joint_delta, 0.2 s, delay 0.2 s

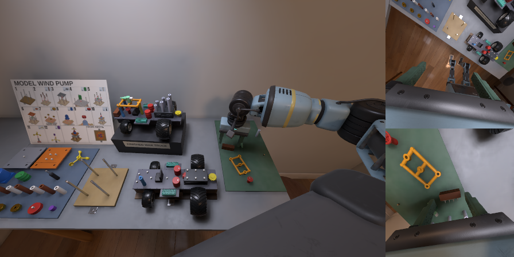R joints 104 56 -89 101 -99 82 78, 503 -319 56, -1 0 -100, 55 84 0, 70. L joints 158 46 -84 105 -50 114 -110, 367 225 464, 0 0 -100, 0 -100 0, 110. Torso joints 407. Base. Head -20 45. Camera 189 -28 535, 67 -24 -71, -34 -94 0

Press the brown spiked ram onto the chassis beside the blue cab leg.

R496499499498495495500500 B500500500
